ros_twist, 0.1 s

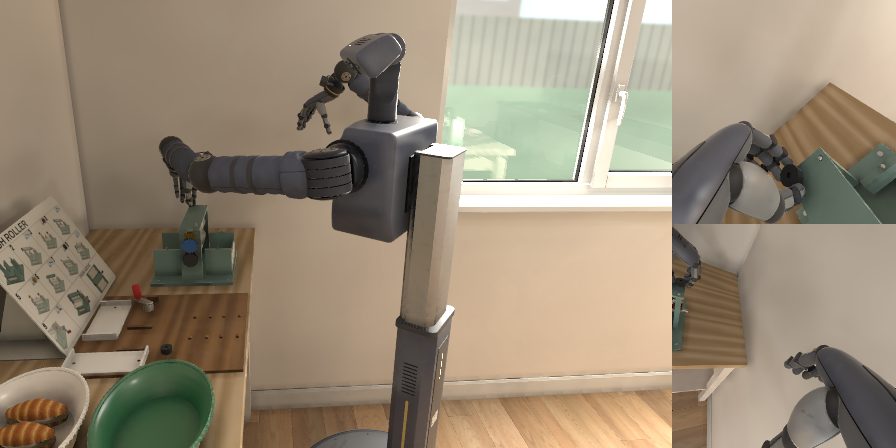R 457 -335 416, 0 0 -100, 100 0 0, 96, tips 15 -12 123, 21 106 124, 4 106 125, -13 107 122, -28 104 102. L 713 6 196, 0 0 -100, -51 86 0, 18, tips 22 -29 124, 21 -68 127, 4 -57 124, -12 -57 122, -28 -59 109. Base. Camera -498 1188 731, 46 -82 -34, -86 -50 4

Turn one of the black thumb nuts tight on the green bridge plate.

right_twist: {linear: {x: 0.000, y: 0.000, z: 0.000}, angular: {x: 0.00, y: 0.00, z: 0.00}}
right_gripper: {position: 0.096}
right_thumb: {thumb_x: 0.000, thumb_y: 0.000, thumb_z: 0.000}
right_index: {index_x: 0.000, index_y: 0.000, index_z: 0.000}
right_middle: {middle_x: 0.000, middle_y: 0.000, middle_z: 0.000}
right_ring: {ring_x: 0.000, ring_y: 0.000, ring_z: 0.000}
right_little: {little_x: 0.000, little_y: 0.000, little_z: 0.000}
left_twist: {linear: {x: 0.000, y: 0.000, z: 0.000}, angular: {x: 0.00, y: 0.00, z: 0.00}}
left_gripper: {position: 0.023}
left_thumb: {thumb_x: 0.001, thumb_y: 0.013, thumb_z: -0.010}
left_index: {index_x: 0.006, index_y: -0.020, index_z: -0.009}
left_middle: {middle_x: -0.001, middle_y: -0.017, middle_z: -0.002}
left_ring: {ring_x: 0.000, ring_y: -0.014, ring_z: 0.000}
left_little: {little_x: 0.000, little_y: -0.014, little_z: 0.000}
cmd_vel: {linear: {x: 0.000, y: 0.000}, angular: {z: 0.00}}
